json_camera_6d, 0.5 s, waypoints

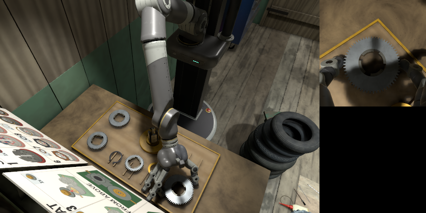R 70 309 818, 17 96 21, -95 22 -21, 115, tips 0 -72 176, 30 122 160, 0 67 178, -30 125 156. Camera 861, 2 -63 -77
{"arm": {"position": [0.070, 0.309, 0.818], "rotation": [0.249, 0.166, -0.954, -0.953, 0.218, -0.210], "gripper": 0.115, "thumb": [0.000, -0.072, 0.176], "index": [0.030, 0.122, 0.160], "middle": [0.000, 0.067, 0.178], "ring": [-0.030, 0.125, 0.156]}}

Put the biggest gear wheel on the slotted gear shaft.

{"arm": {"position": [0.070, 0.309, 0.818], "rotation": [0.248, 0.166, -0.955, -0.953, 0.217, -0.210], "gripper": 0.094, "thumb": [0.000, -0.048, 0.177], "index": [0.030, 0.114, 0.167], "middle": [0.000, 0.030, 0.176], "ring": [-0.030, 0.118, 0.162]}}
